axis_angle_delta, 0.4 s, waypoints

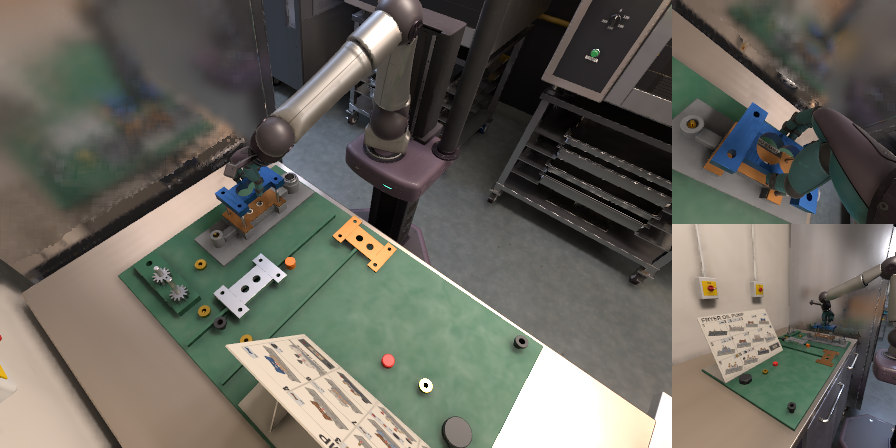R 501 -118 142, -1 1 -100, 0 -100 -1, 51, tips 15 14 125, 23 80 125, 6 80 125, -10 41 57, -22 41 52. Base. Camera 849 449 817, -47 -38 -79, -65 76 2

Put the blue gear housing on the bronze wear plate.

position: 0.2 -0.3 -0.3; rotation: -0.75 -0.63 0.18 0.5; gripper: 3.6; thumb: 0.4 4.6 -1.5; index: -0.2 -2.4 -0.6; middle: -0.1 -2.3 -0.8; ring: -0.1 0.1 -0.1; little: 0.0 0.1 -0.1
base: 0.0 0.0 0.0
